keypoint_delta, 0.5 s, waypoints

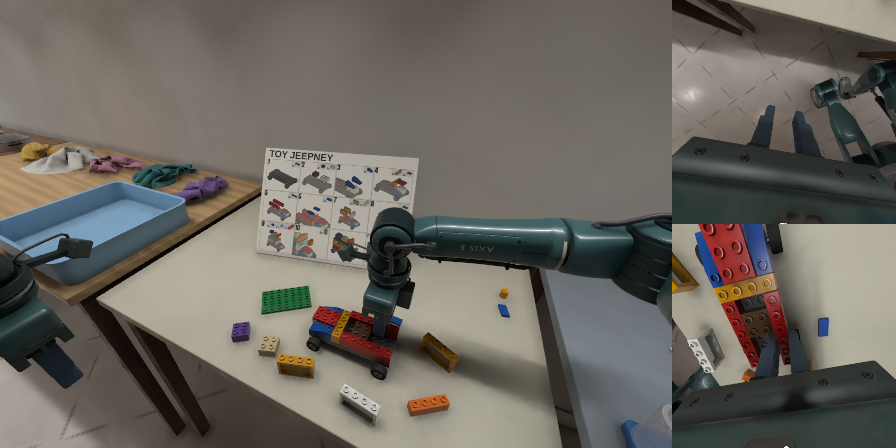R 85 433 332, 0 100 0, 41 0 91, 14. L -350 340 194, 0 100 0, 89 0 -46, 26. Base. Camera 489, 0 53 85, 100 0 0

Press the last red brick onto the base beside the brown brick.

R499519499507501514495501488
